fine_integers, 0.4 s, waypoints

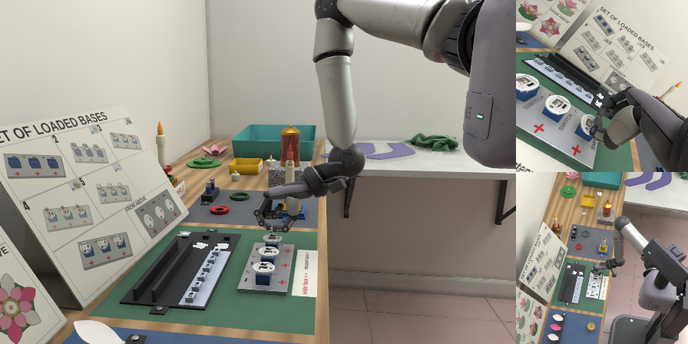R 403 -202 45, 28 27 -92, 96 -8 27, 0, tips 14 29 90, 17 43 91, 6 37 54, -8 36 48. Base. Camera 304 532 353, 16 -96 -25, -99 -16 -1
40346,-20203,4487,-22231,-21259,-6305,0,1446,2898,8992,1652,4305,9125,559,3727,5414,-826,3580,4807,0,0,0

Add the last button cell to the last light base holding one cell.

40610,-19817,4020,-22244,-21252,-6303,10,1520,3118,8844,1708,3886,8853,560,3735,5416,-821,3505,4864,27,39,4
